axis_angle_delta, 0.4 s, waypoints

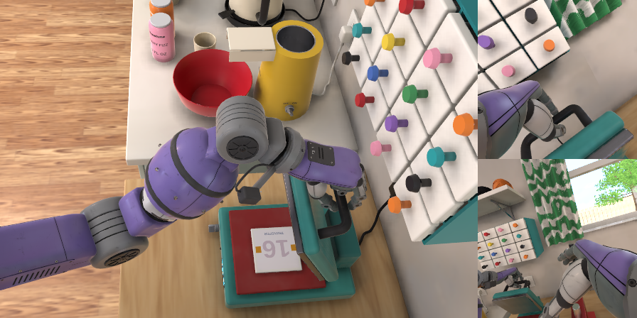R 436 35 377, 41 74 -53, 90 -27 33, 96, tips 15 -12 123, 21 106 124, 4 106 125, -13 107 122. L 670 298 250, 38 -12 -92, -91 12 -39, 2, tips 15 -34 124, 16 -60 125, 7 -43 74, -10 -40 66. Camera 432 19 838, 12 53 -84, 99 -10 8

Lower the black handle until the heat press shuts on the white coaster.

right position: 0.0 0.0 0.0
left position: -1.1 0.0 -0.4; rotation: -0.33 -0.94 0.00 0.5; gripper: 0.0; thumb: 0.0 -0.1 0.0; index: 0.0 0.8 0.0; middle: 0.0 0.0 0.0; ring: 0.0 0.0 0.0
